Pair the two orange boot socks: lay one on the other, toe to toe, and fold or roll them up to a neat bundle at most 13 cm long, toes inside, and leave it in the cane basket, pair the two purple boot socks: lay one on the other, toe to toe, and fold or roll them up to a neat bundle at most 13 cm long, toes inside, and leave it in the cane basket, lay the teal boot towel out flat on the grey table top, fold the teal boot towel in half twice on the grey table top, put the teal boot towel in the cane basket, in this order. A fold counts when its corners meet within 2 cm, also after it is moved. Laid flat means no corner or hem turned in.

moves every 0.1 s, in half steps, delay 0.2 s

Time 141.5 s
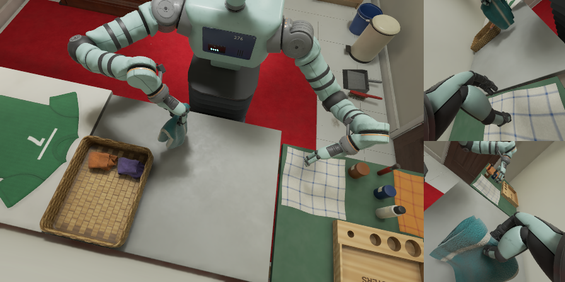C565 R482668349500600500587500450008t511523604i518542606m501544607e404646398 L605688324500600500595500532050t512492605i518430605m504429605e636686387

hold
hold
hold
hold
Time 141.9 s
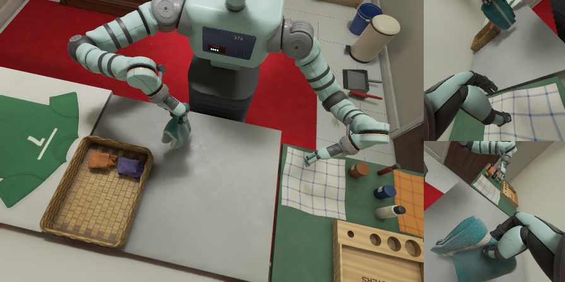C565 R483668349500600500587500450008t512523604i519542605m508544607e404646398 L605688324500600500595500532050t512492605i518430605m504429605e636686387

hold
hold
hold
hold
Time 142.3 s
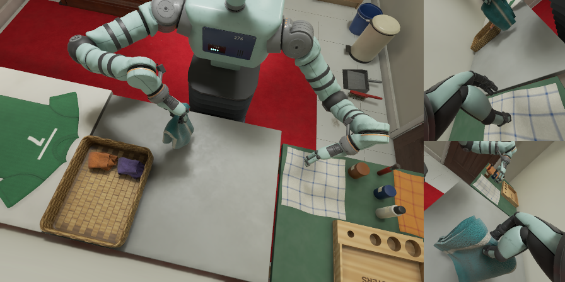C565 R483668349500600500587500450008t512523604i519542605m508544607e404646398 L605688324500600500595500532050t512492605i518430605m504429605e636686387

hold
hold
hold
hold
